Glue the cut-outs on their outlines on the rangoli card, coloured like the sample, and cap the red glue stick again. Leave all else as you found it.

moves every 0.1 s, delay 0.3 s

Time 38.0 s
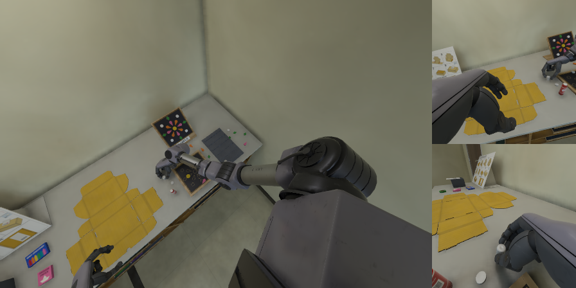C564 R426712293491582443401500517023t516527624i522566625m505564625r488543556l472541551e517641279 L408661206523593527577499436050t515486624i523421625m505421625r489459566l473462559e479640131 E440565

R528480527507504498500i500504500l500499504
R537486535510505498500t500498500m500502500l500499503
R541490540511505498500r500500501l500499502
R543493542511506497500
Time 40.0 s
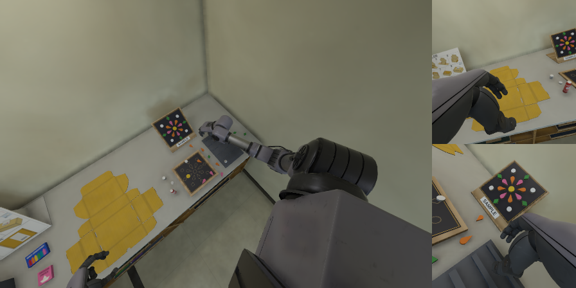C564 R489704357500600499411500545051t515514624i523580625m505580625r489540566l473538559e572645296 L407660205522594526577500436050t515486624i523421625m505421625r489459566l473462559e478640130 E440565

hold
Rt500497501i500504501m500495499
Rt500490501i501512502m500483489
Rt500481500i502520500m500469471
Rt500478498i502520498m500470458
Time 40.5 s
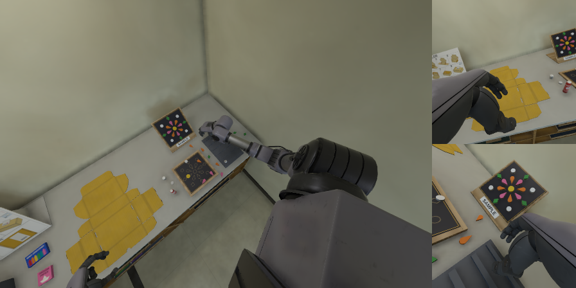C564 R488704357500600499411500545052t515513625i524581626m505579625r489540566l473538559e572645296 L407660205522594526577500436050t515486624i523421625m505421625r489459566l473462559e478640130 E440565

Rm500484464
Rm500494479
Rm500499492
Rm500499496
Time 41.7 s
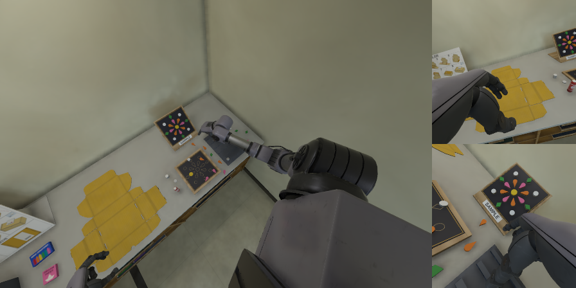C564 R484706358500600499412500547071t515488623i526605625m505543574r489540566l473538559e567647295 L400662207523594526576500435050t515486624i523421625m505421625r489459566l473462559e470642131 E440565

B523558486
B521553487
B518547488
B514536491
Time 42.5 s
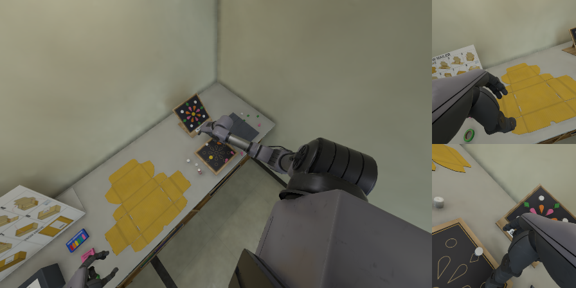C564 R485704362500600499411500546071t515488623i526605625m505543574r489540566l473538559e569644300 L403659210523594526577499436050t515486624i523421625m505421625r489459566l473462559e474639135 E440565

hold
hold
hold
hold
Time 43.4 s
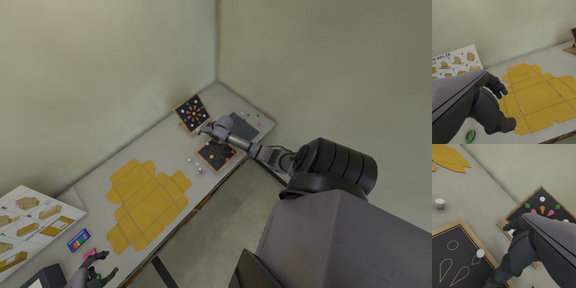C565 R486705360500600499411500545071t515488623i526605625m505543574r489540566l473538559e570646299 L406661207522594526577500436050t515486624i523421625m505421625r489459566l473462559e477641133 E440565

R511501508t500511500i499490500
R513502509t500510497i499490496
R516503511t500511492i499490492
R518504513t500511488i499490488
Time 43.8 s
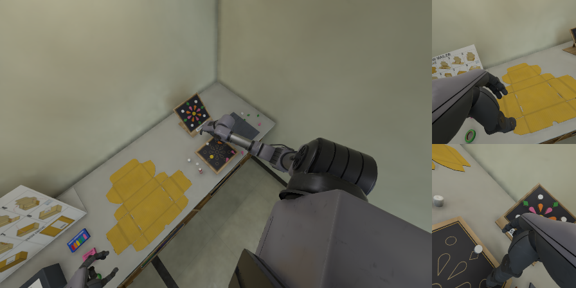C565 R489705363500600499411500545058t515497625i525596626m505543574r489540566l473538559e573644301 L406661207522594526577500436050t515486624i523421625m505421625r489459566l473462559e477641133 E440565

R519504514t500510487i499490488
R519505513t500504498i500498499
R518506512t501505500i500495499m500500498r500501498l500500498
R516507512t500501497i500499497m500500501r500501500l500500501
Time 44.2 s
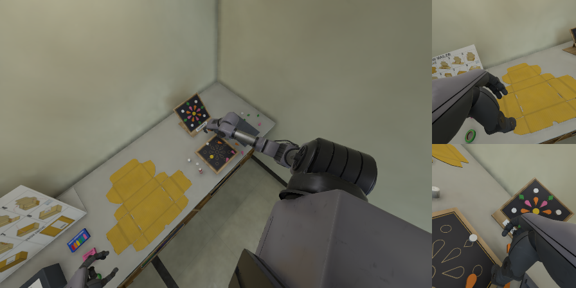C565 R496707367500600499411500545036t515512615i524581616m505543574r489540566l473538559e579641306 L406661207522594526577500436050t515486624i523421625m505421625r489459566l473462559e477641133 E440565

R514507511t500500499i500500499m500500501l500500501
R512506509t500504498i500497499m500500499r500500499l500500499
R510505507t500500498i500500498m500501500r500499501l500500499
R509504506t500501499i500499498m500500499r500499500
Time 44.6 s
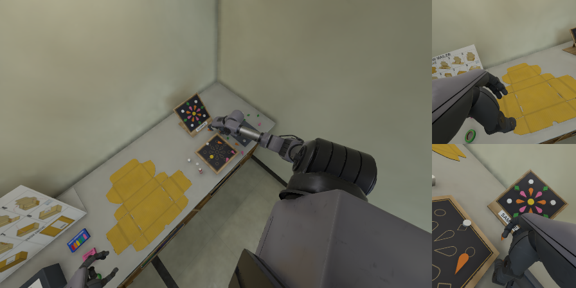C565 R504709373500600499411500545028t515517611i524576612m505543574r489541565l473537559e582638309 L406661207522594526577500436050t515486624i523421625m505421625r489459566l473462559e477641133 E440565

R505504503501500500500t500503499i500497498m500500498r500500498l500500499
R502504501t500498500i500500499m500500501r500500501l500500501
R501503500t500499498i500501499m500500501r500500501
Rt500498499
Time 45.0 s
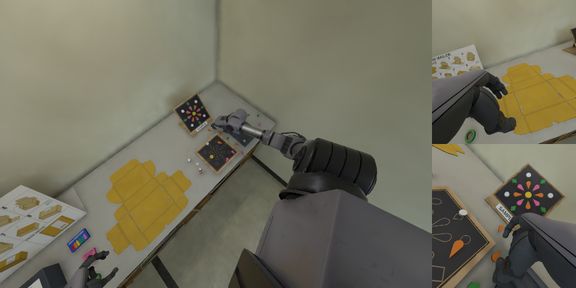C565 R508711376500600500411500545028t515517610i524576610m505544574r489540566l473537558e583636311 L406661207522594526577500436050t515486624i523421625m505421625r489459566l473462559e477641133 E440565

hold
hold
hold
R499506500500501500500t500505500i500497500
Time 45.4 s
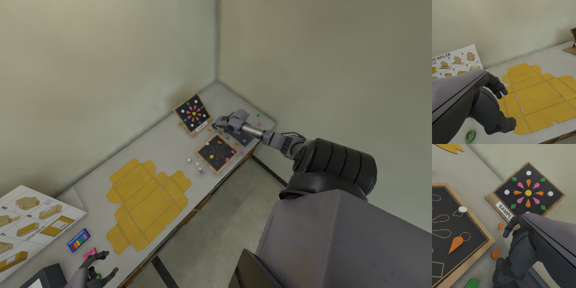C565 R508712376500600500411500545028t515517609i524576609m505544574r489540566l473538559e583637310 L406661207522594526577500436050t515486624i523421625m505421625r489459566l473462559e477641133 E440565

R499513501500502500500t500509500i499493500
R499515501t500512500i499490500
R499512501500501500500t500510499i499489500
R500508500
R500506500t500504500i499495500
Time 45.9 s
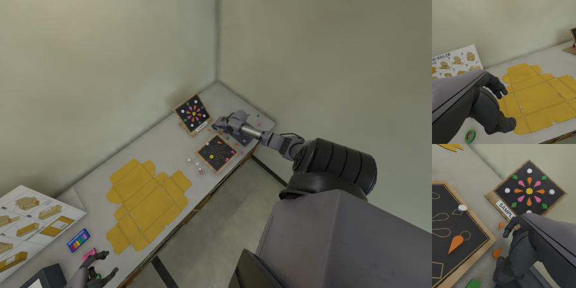C565 R508716376500600500412500547020t515523609i523572609m505544574r489540566l473538559e580638309 L406661207522594526577500436050t515486624i523421625m505421625r489459566l473462559e477641133 E440565

Rt500503500i500496500
R500501500t500494500i500497499
Rt500498499i499494498m500500497r500500497l500500498
Rt500501499i499493497
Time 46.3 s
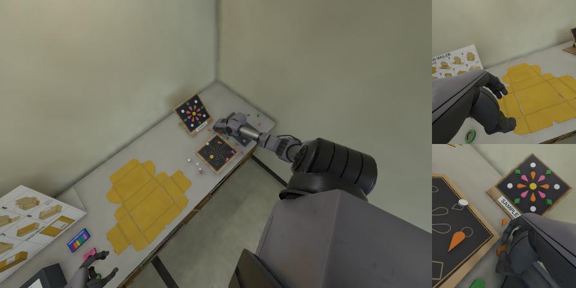C565 R508719376500600500412500547006t516532608i522562610m505544574r489540566l473538559e578639309 L406661207522594526577500436050t515486624i523421625m505421625r489459566l473462559e477641133 E440565

Rm500500497r500500497l500500497
Rt501504499m500500497r500500497
Rt500501502i501506503m500500503r500500503l500500502
hold
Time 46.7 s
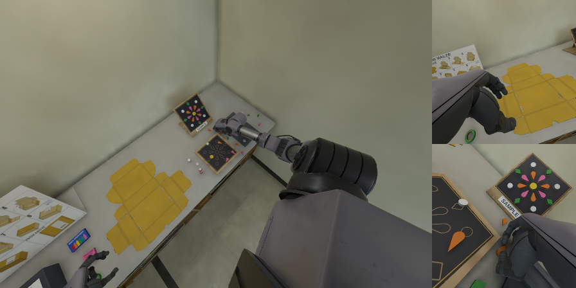C565 R508719376500600500412500547003t516531607i522555607m505544571r489540563l473538558e578639309 L406661207522594526577500436050t515486624i523421625m505421625r489459566l473462559e477641133 E440565

hold
hold
Rt499499501
Rt499496502i500503500
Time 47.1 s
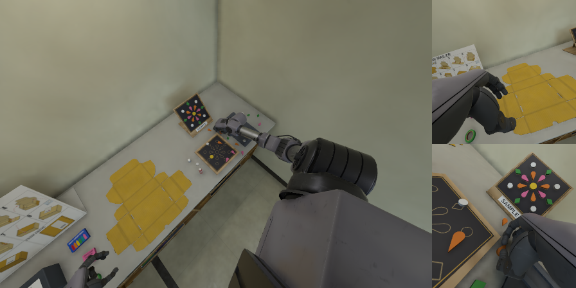C565 R508719376500600500412500547003t516534608i522559609m505544573r489540565l473537559e578639309 L406661207522594526577500436050t515486624i523421625m505421625r489459566l473462559e477641133 E440565

Rt499491502i501506500
Rt499485503i501509500
Rt500482501i501510500
Rt500481499i501510500
Rt500486498
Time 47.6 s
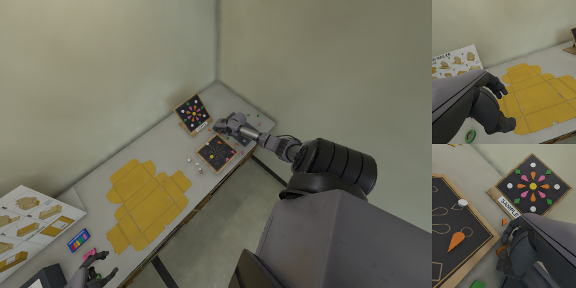C565 R507719376500600500412500547009t515530608i522564610m505544574r489540566l473538559e578639309 L406661207522594526577500436050t515486624i523421625m505421625r489459566l473462559e477641133 E440565

hold
Rt500502499
Rt500505499
R500499500t500505499
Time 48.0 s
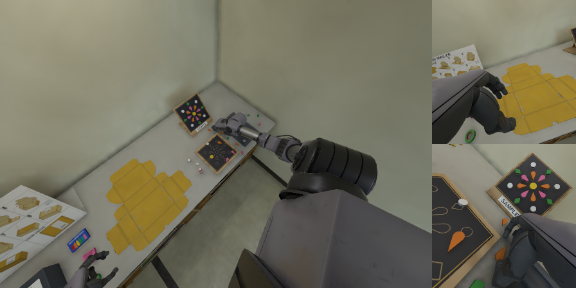C565 R508719376500600500412500547033t515512609i523575610m505544574r489540566l473538559e578639309 L406661207522594526577499436050t515486624i523421625m505421625r489459566l473462559e477641133 E440565

R500497500t500503500
R500495500
R500492500
R500490500
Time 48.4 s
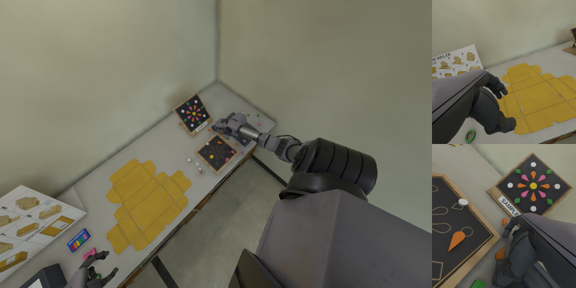C565 R508719376500600500412500547029t516516608i524576610m505544574r489540566l473538559e578639309 L406661207522594526577500436050t515486624i523421625m505421625r489459566l473462559e477641133 E440565

R501489500
R500489500
R500492500
R500495501
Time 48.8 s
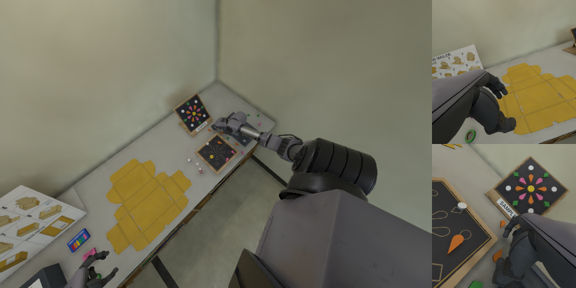C565 R508715376500600500412500547028t516517609i524576610m505544574r489540566l473538559e581638309 L406661207522594526577500436050t515486624i523421625m505421625r489459566l473462559e477641133 E440565

hold
R500500500
hold
hold
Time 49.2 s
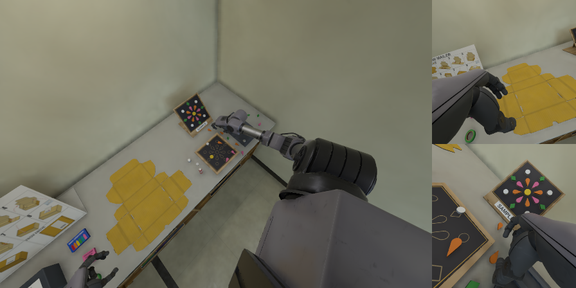C565 R508712376500600500412500547028t516517609i524576610m505544574r489540566l473538559e582637310 L406661207522594526577500436050t515486624i523421625m505421625r489459566l473462559e477641133 E440565

hold
R503500498500501500500t500498501i500503501
R505501496500503500500t500497501
hold
R501500499i500501501
hold
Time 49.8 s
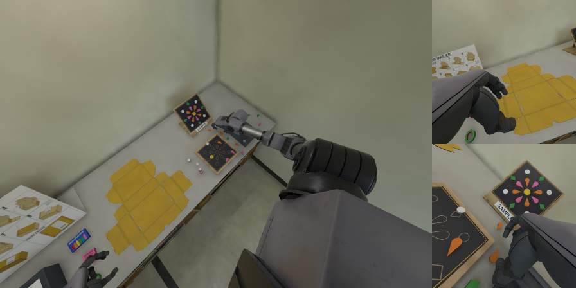C565 R509712376500600500413500549030t516515609i524578611m505544574r489540566l473538559e583637309 L406661207522594526577500436050t515486624i523421625m505421625r489459566l473462559e477641133 E440565

R501500500
hold
hold
hold
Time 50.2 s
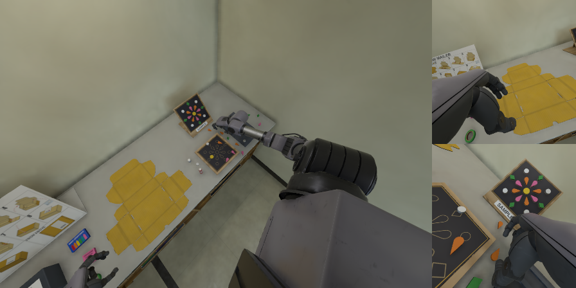C565 R509712375500600500413500549032t516514610i524579611m505544574r489540566l473538559e584637309 L406661207522594526577500436050t515486624i523421625m505421625r489459566l473462559e477641133 E440565

R500506500t500504499i500497498
R501512500t500507499i499493498
R500515500t500510499i499490499
R500512500t500510500i499489500
R500509500t500510500i499489500
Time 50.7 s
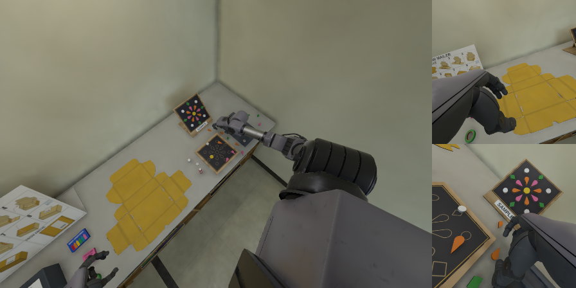C565 R509714375500600500413500549030t516516609i524577610m505544574r489540566l473538559e583638309 L406661207522594526577500436050t515486624i523421625m505421625r489459566l473462559e477641133 E440565

R500505500t500507500i500495500
R500502501t500505500i500495500
R500502500t500504500
Rt500494500i500496499
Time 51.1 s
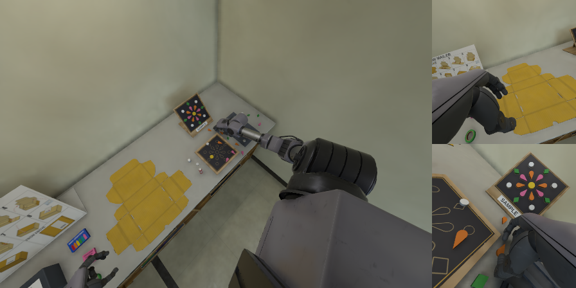C565 R509719375500600500413500549011t516528608i522564610m505544574r489540566l473538559e580639308 L406661207522594526577500436050t515486624i523421625m505421625r489459566l473462559e477641133 E440565

Rt500498499i499493497m500500498r500500498l500500498
Rt500501498i499493496m500500497r500500497
Rt500504499m500500497r500500497l500500497
Rt500504500i500498499m500500497r500500497
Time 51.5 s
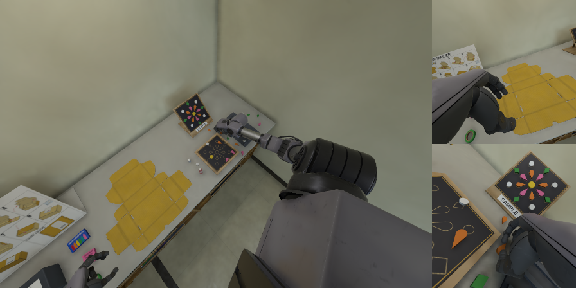C565 R509719375500600500413500549007t516530607i522560610m505544574r489540566l473538559e580639308 L406661207522594526577500436050t515486624i523421625m505421625r489459566l473462559e477641133 E440565

Rt500502502i501506503m500500503r500500503l500500502
Rl500500503
Rt499500503
Rt499499503
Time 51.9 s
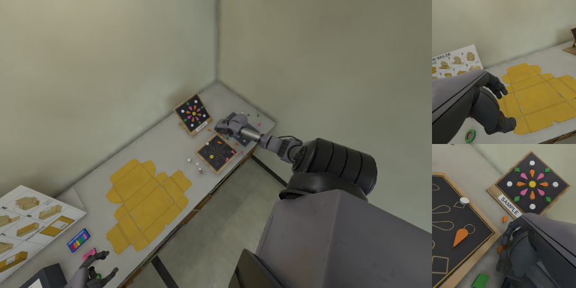C565 R509719375500600500413500549001t516533606i522554606m505544570r489540562l473538556e580639308 L406661207522594526577500436050t515486624i523421625m505421625r489459566l473462559e477641133 E440565

Ri500501501
hold
Rt499498502
Rt499497502
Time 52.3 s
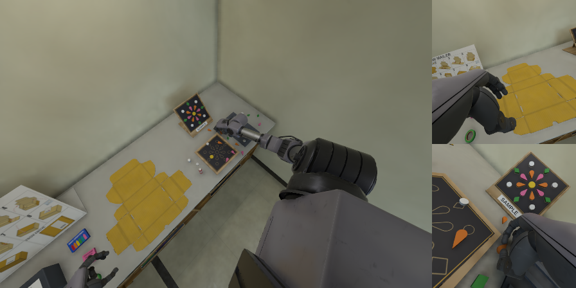C565 R509719375500600500413500549003t516534608i522560609m505544574r489540566l473538559e580639308 L406661207522594526577500436050t515486624i523421625m505421625r489459566l473462559e477641133 E440565

hold
Rt500495502i500501500
Rt500491502i501504500
Rt500486502i501507500
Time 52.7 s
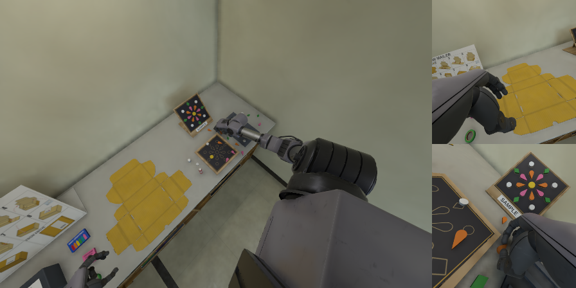C565 R509719375500600500413500549003t515535608i522560610m505544574r489540566l473538559e580639308 L406661207522594526577500436050t515486624i523421625m505421625r489459566l473462559e477641133 E440565

Rt500482502i501510500
Rt500480500i501511500
Rt500483500
Rt500492499
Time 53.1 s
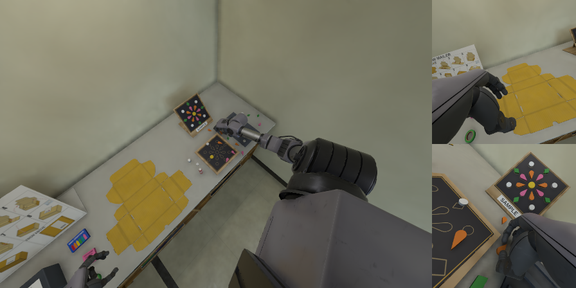C565 R509718375500600500413500549013t516527608i523566610m505544574r489540566l473538559e580639308 L406661207522594526577500436050t515486624i523421625m505421625r489459566l473462559e477641133 E440565

Rt500503499i500502500
Rt500507499
R500499500
R500498500
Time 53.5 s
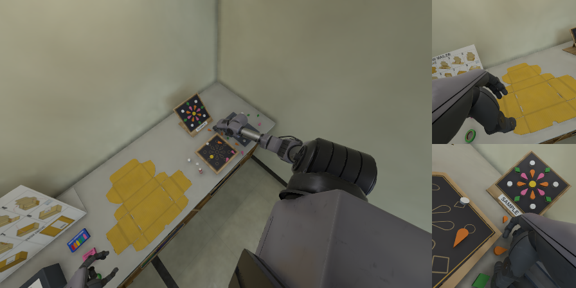C565 R509719375500600500413500549034t516510609i523575610m505544574r489540566l473538559e580639308 L406661207522594526577499436050t515486624i523421625m505421625r489459566l473462559e477641133 E440565

R500496500
R500494500
R501491500
R500489500
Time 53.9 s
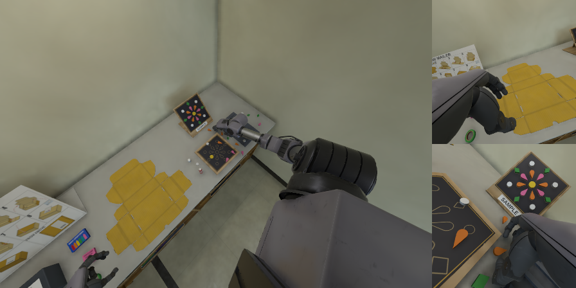C565 R509718375500600500413500549028t516517609i524576610m505544574r489540566l473538559e580639308 L406661207522594526577500436050t515486624i523421625m505421625r489459566l473462559e477641133 E440565

R500489500
R500490500
R500494500
hold
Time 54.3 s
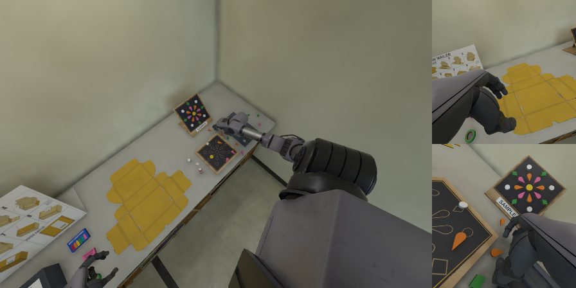C565 R509715375500600500413500549028t516517609i524576610m505544574r489540566l473538559e583637309 L406661207522594526577500436050t515486624i523421625m505421625r489459566l473462559e477641133 E440565

R500500500
hold
hold
hold
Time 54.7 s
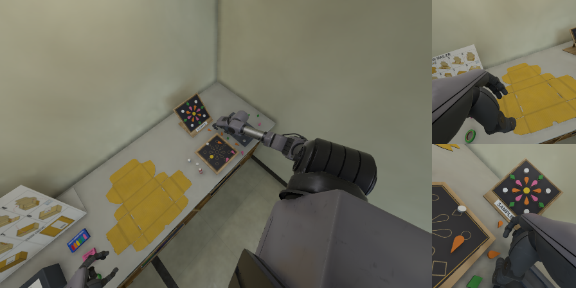C565 R509712375500600500413500549028t516517609i524576610m505544574r489540566l473538559e584637309 L406661207522594526577500436050t515486624i523421625m505421625r489459566l473462559e477641133 E440565

R501500497500506500500t500503500i500498500
R502500494500512500500
R502501493500515500500t500505499i500496499m500500498r500500498l500500499
R501500495500513500500t500501500i500499500m500499500r500500499l500500501
R501500497500508500500t500502499i500497499m500500499l500500499
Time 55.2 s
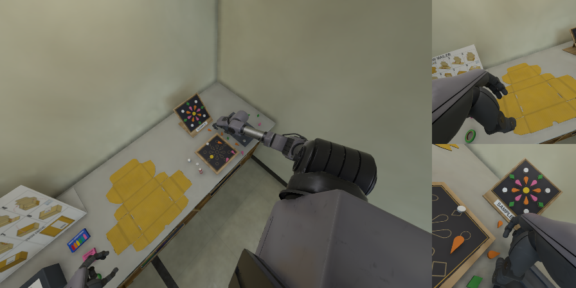C565 R510712375500600500416500554026t516518609i523575610m505544574r489540566l473538559e585638307 L406661207522594526577500436050t515486624i523421625m505421625r489459566l473462559e477641133 E440565

Rt500499500i500500501m500500501r500500501l500500501
hold
Ri500501500
hold
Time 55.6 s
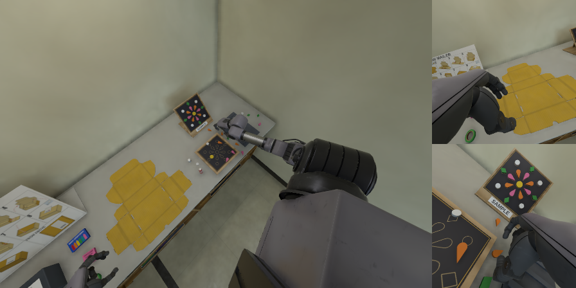C565 R510712373500600500425500566022t516521608i523572609m505543573r489540565l473538559e585639304 L406661207522594526577500436050t515486624i523421625m505421625r489459566l473462559e477641133 E440565

hold
R499506499500501500500t500504500i500496500
R499512499t500505500i500495500
R499514499
R500513500i500495500
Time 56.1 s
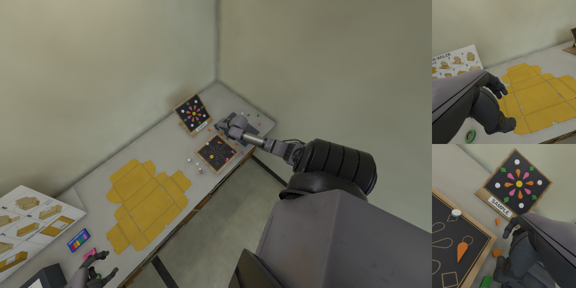C565 R510713373500600500425500567022t516520608i523572609m505544574r489540566l473538560e584640303 L406661207522594526577500436050t515486624i523421625m505421625r489459566l473462559e477641133 E440565

R500509500i500495500
R500505500t500501500i500495500
Rt500502500i500495500
Rt500503500i500495500
